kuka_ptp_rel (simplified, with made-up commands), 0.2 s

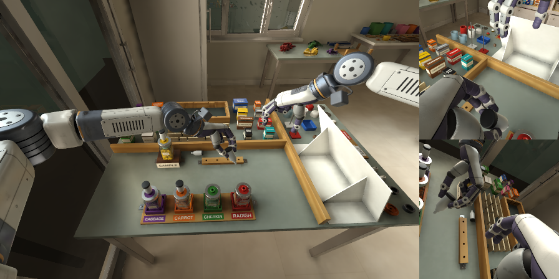R joints 110 64 -106 103 115 -56 -28, 534 -245 343, 0 1 -100, 50 87 1, 74, tips 15 2 124, 24 92 125, 6 92 125, -10 40 66, -22 39 59. L joints 86 29 -98 98 100 -33 35, 496 -83 259, -42 -45 -79, -77 64 4, 18, tips 14 -30 124, 24 -63 125, 6 -61 125, -10 -43 56, -22 -42 51. Torso joints 866. Base. Camera 131 -3 699, 70 -3 -72, -4 -100 0

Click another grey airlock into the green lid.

R: PTP_REL {A1 -0.12, A2 -0.04, A3 0.04, A4 -0.09, A5 -0.02, A6 0.01, A7 -0.05}
R: GRIP(74.4)
L: PTP_REL {A1 2.63, A2 0.28, A3 -3.48, A4 5.15, A5 -7.85, A6 -2.60, A7 -4.05}
L: GRIP(2.6)
L: SET_thumb({thumb_x 0.5, thumb_y -1.5, thumb_z -0.5})
L: SET_index({index_x -0.1, index_y 1.6, index_z -0.9})
L: SET_middle({middle_x 0.1, middle_y 1.3, middle_z -0.4})
